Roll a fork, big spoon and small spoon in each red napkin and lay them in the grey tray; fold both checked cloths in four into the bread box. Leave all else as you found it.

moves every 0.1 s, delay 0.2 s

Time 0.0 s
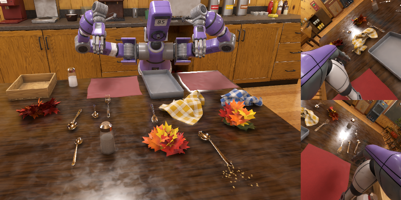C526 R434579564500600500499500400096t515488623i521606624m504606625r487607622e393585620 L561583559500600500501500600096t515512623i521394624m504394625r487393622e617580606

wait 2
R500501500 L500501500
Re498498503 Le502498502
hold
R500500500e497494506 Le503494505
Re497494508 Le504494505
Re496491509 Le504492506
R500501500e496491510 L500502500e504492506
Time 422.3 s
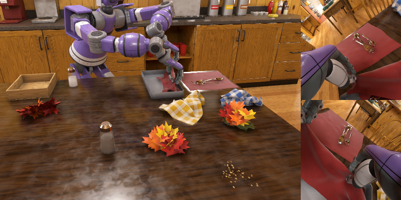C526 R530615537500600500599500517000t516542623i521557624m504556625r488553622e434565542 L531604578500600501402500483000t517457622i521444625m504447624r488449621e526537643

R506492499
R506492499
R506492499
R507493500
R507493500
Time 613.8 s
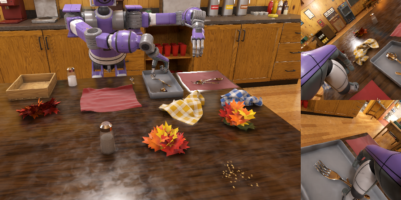C526 R513616566500600500582500557035t515511615i516578611m506544574r490540566e424566567 L558584554498598483509518598031t515476624i521430625m504430626r487429622e552551658

Rt501510498i501490500
Rt501511499i500495500
Ri500496500
Rt500502500i500499500
Rt500495499i501495498
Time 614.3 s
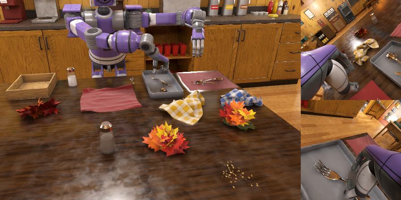C526 R513616566500600500582500557013t517527607i517566608m506544574r490540566e424566567 L558584554498598482509518598031t515476624i521430625m504430626r487429622e552551658

Rt500497500i500498500
Rt500502500i500499500
Rt500503499i500499499
Rt500501500i500501500
Rt500501500i500499500
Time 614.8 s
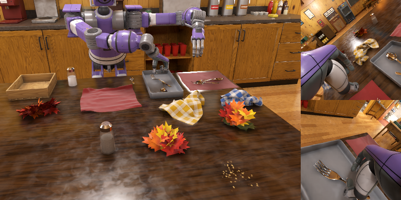C526 R513616566500600500582500557011t517528607i518563608m506544574r490540566e424566567 L558584554498598483509518598031t515476624i521430625m504430626r487429622e552551658

Rt501503499i501497499m500500499r500500499
R500501500t500501500i500499500m500500501r501500500
R500502500t500501500i499501500m500500501
R500502500499500499500t500500501i499502501m500500501r500500501
R501502500
hold
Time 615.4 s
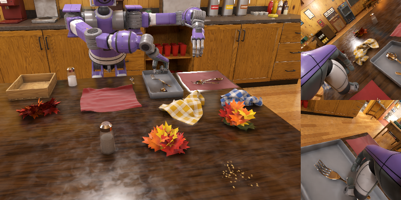C526 R513616566500600500582500557008t517530606i518563607m506544574r491540566e424566567 L558584554498598483509518598031t515476624i521430625m504430626r487429622e552551658

R500502500
R500502500
hold
R500501500
hold
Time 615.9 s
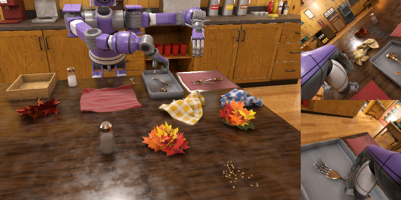C526 R513617566501600499582500557008t517530607i518563608m506544574r490540566e424567567 L558584554498598483509518598031t515476624i521430625m504430626r487429622e552551658

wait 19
R500501500
R500502500
R500503500
R500505500
R500506500
R500506500
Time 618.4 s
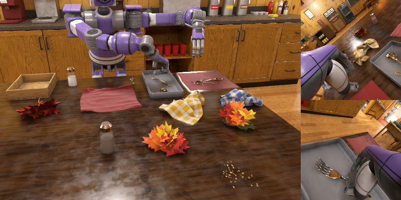C526 R513618565501600499582500557008t517530607i518563608m506544574r490540566e424567567 L558584554498598482509518598031t515476624i521430625m504430626r487429622e552551658

R500506500
R500506500
R500505500
R500505500
R501506500
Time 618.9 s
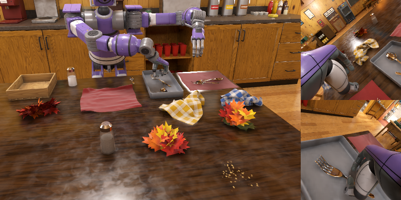C526 R513621565501600500582500557008t517530607i518563608m506544574r490540566e424569567 L558584554498598483509518598031t515476624i521430625m504430626r487429622e552551658

R501506500
R500506500
R499506499
R500506499
R500505500
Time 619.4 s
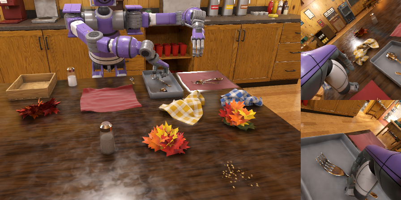C526 R513624566501600500582500557008t517530607i518563608m506544574r490540566e425571568 L558584554498598483509518598031t515476624i521430625m504430626r487429622e552551658

R500505501
R500505500
R500505500
R500503500
R500502500
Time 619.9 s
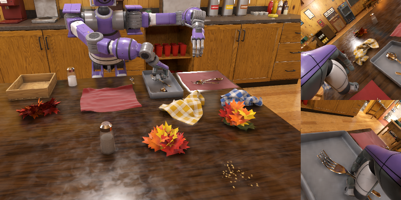C526 R513627565501600499582500557008t517530607i518563608m506544574r490540566e425572569 L558584554498598483509518598031t515476624i521430625m504430626r487429622e552551658

hold
hold
R500500500t500501500
Rt500505500i501495500
hold
Ri501495500
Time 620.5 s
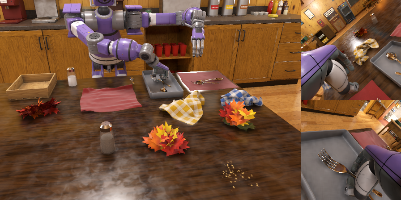C526 R513628565501600499582500557008t517531607i518563608m506544574r490540566e425573569 L558584554498598482509518598031t515476624i521430625m504430626r487429622e552551658

Rt500502500i500495500
Ri500495500
Rt500501500i500495500
Rt500502500i500499500
Rt500500499i500498499r500500499
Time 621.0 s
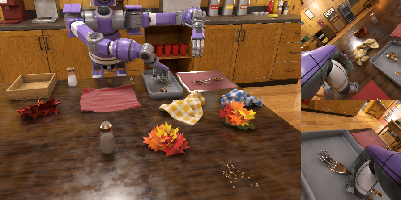C526 R513628565501600499582500557000t517536607i519555608m506544574r490540566e425573569 L558584554498598482509518598031t515476624i521430625m504430626r487429622e552551658

Rt501503497i501496497m500500497r500500497
Rt501504496i501494496
Rm500500497r500500497
Rt500505498i501495498m500500497r500500497
Rm500500497
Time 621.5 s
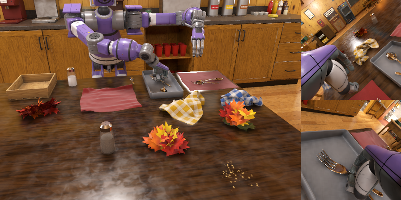C526 R513628565501600499582500557000t518536605i519553607m506544572r490540563e425573569 L558584554498598483509518598031t515476624i521430625m504430626r487429622e552551658

Rm500500497r500500497
Rt501506498i501495497m500500497r500501497
hold
Ri501494497m500500497r500501497
hold
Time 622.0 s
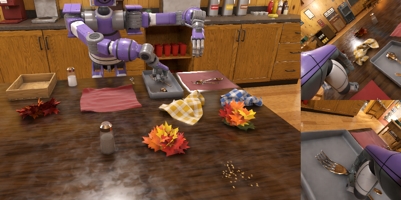C526 R513628565501600499582500557000t517537605i519553608m506544567r490541559e425573569 L558584554498598483509518598031t515476624i521430625m504430626r487429622e552551658

Rm500500497r500501498
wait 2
Rm500501499r500501500
R500499500
R500498500
R500497500
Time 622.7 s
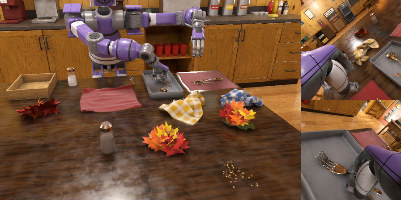C526 R513628565501600499582500557000t518537606i519553608m507544563r490543556e425573569 L558584554498598482509518598031t515476624i521430625m504430626r487429622e552551658

R500496500
R500495500
R500494500
R500494500t500503499i500497498m500500501
R500495500m500500502r500499501
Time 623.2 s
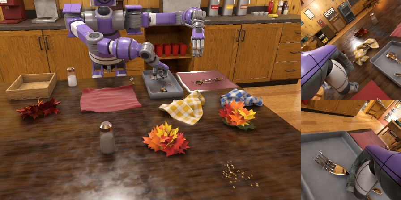C526 R513626565501600499582500557000t518537606i519552607m507545563r490543556e425572569 L558584554498598482509518598031t515476624i521430625m504430626r487429622e552551658

R500495500
R500494500t501503499m500499503r500499503
R499493499
R499492499e499492497
R498491499
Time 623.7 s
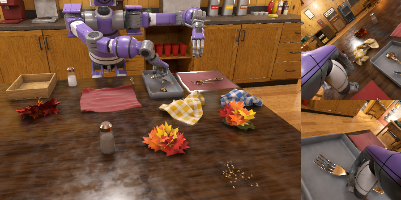C526 R513624566501600499582500557000t518537606i519552607m507544565r490542557e424571568 L558584554498598483509518598031t515476624i521430625m504430626r487429622e552551658

R498490498
R498489497
R497488497
R497487497
R497489497
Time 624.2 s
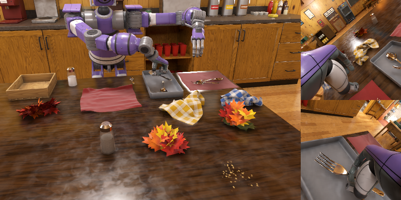C526 R512619564501600499582500557000t518537606i519552607m507544566r490542559e423567567 L558584554498598482509518598031t515476624i521430625m504430626r487429622e552551658

R497490498
R498492498
R499494499
hold
hold
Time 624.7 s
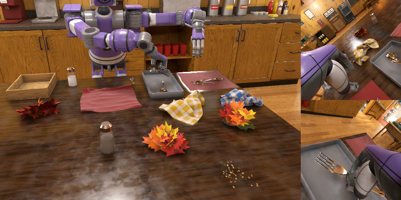C526 R511613563501600499582500557000t518537606i519552607m507544566r490542559e422565565 L558584554498598482509518598031t515476624i521430625m504430626r487429622e552551658

R499500499
R498500498500501500500
R496500497500503500500
R492500495500506500500
R488500492500509500500
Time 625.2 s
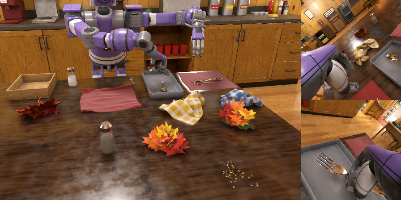C526 R511612563501600499582500557000t518537606i519552607m507544566r490542559e421564564 L558584554498598482509518598031t515476624i521430625m504430626r487429622e552551658

R485500490500511500500
R484500488501513500500e475496487
R483500487501513500500
R482500488500513500500
R482501488500513500500
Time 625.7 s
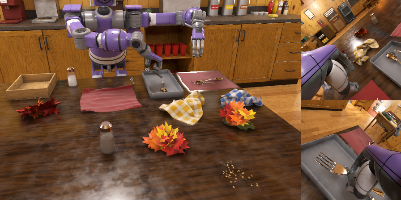C526 R503613558500600500592500540000t518537606i519552607m507544566r490542559e411564559 L558584554498598483509518598031t515476624i521430625m504430626r487429622e552551658

R482501487500514500500
R483500488500513500500
R483500488500513500500
R483500488501514500500t501504498i501497499m500500501
R483500488501514500500e481491495
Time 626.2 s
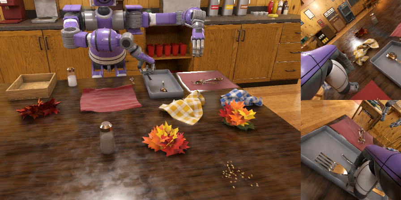C526 R494613551501600499599500516000t518537606i519552607m507544566r490542559e398562554 L558584554498598482509518598031t515476624i521430625m504430626r487429622e552551658

R482501488500513500500e481491496
R483500488500513500500
R483501488500513500500
R484501487500513500500
R485501487500513500500
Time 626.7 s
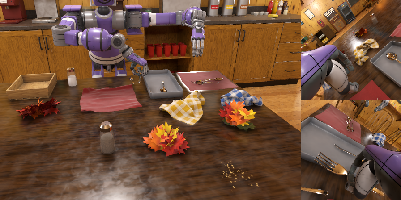C526 R486613546501600500600499493000t518537606i520552607m507544567r490542559e387559552 L558584554498598482509518598031t515476624i521430625m504430626r487429622e552551658

R487502488500513501500
R488503488500513501500
R488503487500514500500
R487503488500514500500
R487503488500514500500
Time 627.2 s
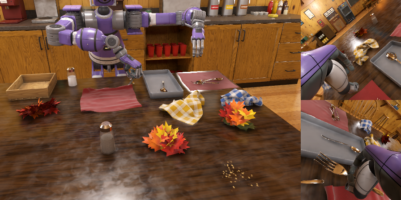C526 R477614538500600500595500467000t518537606i520552607m507544567r490542559e380558552 L558584554498598482509518598031t515476624i521430625m504430626r487429622e552551658

R488502487500513500500
R489502488500513500500e494498500
R488503487499514500500
R488503488499513500500
R488503488500513500500
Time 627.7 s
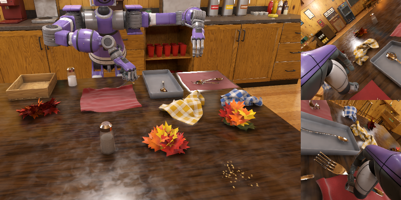C526 R471616532501600500583499445000t518537606i520552607m507544567r490542559e376559552 L558584554498598483509518598031t515476624i521430625m504430626r487429622e552551658

R488502488500513500500
R488503487500514500500
R488503488500513500500
R488503488500514500500
R488503488500514500500e498499500
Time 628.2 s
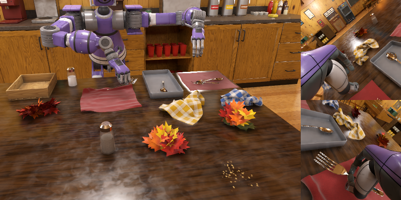C526 R464617525501600499567499426000t518537606i520552607m507544567r490542559e373560552 L558584554498598482509518598031t515476624i521430625m504430626r487429622e552551658

R488503487500514501500
R488502487500513501500
R488503488500513500500
R488503488500513500500
R488503488500513500500
